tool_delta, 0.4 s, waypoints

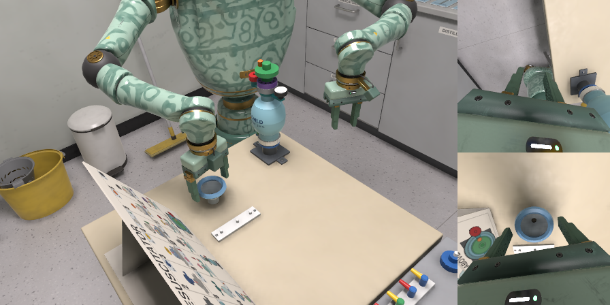R -109 653 679, 1 100 1, 67 -1 74, 94. L 254 609 835, -1 100 0, -99 -1 -16, 41. Base. Camera 712, -6 63 77, 100 10 0

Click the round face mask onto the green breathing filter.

R500500507500499500472 L500500500500500500500 B500500500
